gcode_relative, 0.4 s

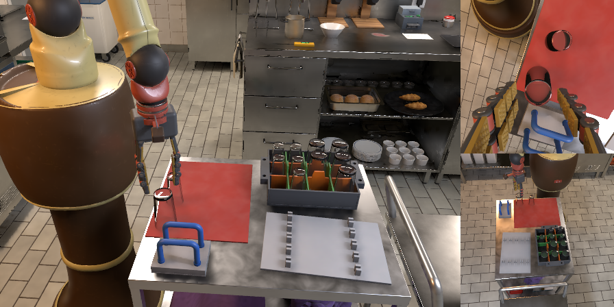R 316 -314 141, 0 0 -100, 96 28 0, 57. Base. Camera 461 -1072 699, 2 84 -54, 100 -2 0

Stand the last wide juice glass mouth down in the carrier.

G91 G1 X2.7 Y-1.3 Z-29.0
